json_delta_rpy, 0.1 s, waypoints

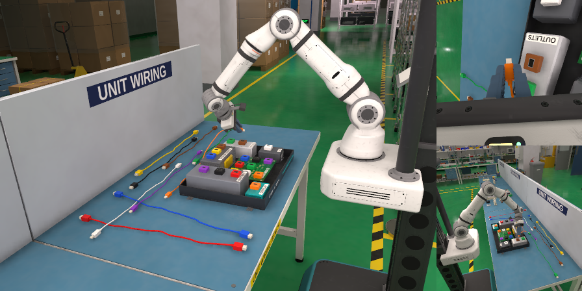R 545 -54 131, -20 -68 -70, -26 73 -63, 13. Base. Camera 25 1320 636, 38 -85 -37, -92 -40 -4

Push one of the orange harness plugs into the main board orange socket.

{"arm": {"position": {"x": -59.8, "y": 50.9, "z": 12.6}, "rotation": {"roll": -0.6, "pitch": -21.5, "yaw": -20.1}, "grip": 0.00}, "base": {"forward": -0.3, "left": 0.0, "turn_left": 0.0}}
